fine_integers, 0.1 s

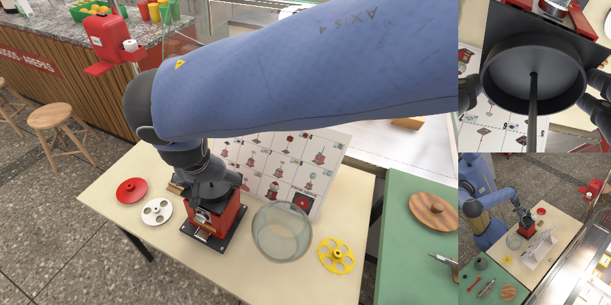R 661 -100 211, 39 3 -92, -7 100 0, 108, tips 0 -67 177, 15 66 178, -15 61 178. Base. Camera 328 -245 709, 65 18 -74, 24 -97 -2
66106,-10040,21053,-1021,27337,175,10758,0,-6701,17672,1517,6562,17818,-1517,6052,17829,0,0,0

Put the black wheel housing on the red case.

66034,-10028,19614,-1030,27320,202,9275,0,-4728,17681,1517,4790,17829,-1517,4575,17836,-13,6,0
